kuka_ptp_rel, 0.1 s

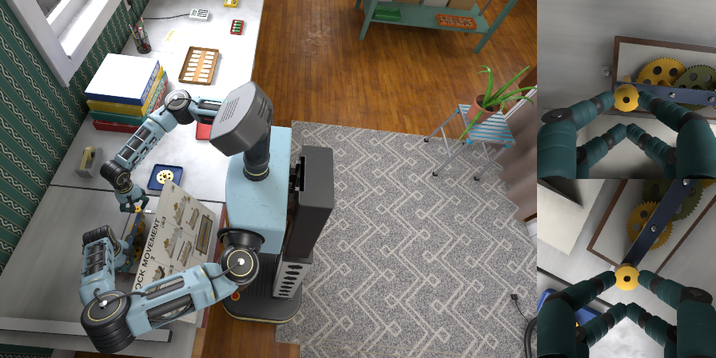R joints 84 18 -101 78 -94 76 -153, 535 -51 105, 0 0 -100, 83 55 0, 19, tips 18 -17 130, 19 18 131, -19 6 127, -19 -6 127. L joints 102 36 -125 98 95 -60 155, 502 167 102, 0 0 -100, 11 -99 0, 18, tips 19 17 131, 19 -18 131, -19 -6 127, -19 6 127. Torso joints 736. Base. Camera 59 430 1166, -1 -53 -85, -99 -9 7

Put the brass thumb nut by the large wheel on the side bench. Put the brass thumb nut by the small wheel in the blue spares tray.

R: PTP_REL {A1 0.15, A2 0.10, A3 0.09, A4 0.25, A5 0.08, A6 0.17, A7 0.10}
R: GRIP(4.0)
L: PTP_REL {A1 0.30, A2 0.32, A3 0.03, A4 0.48, A5 -0.22, A6 -0.11, A7 0.23}
L: GRIP(3.9)
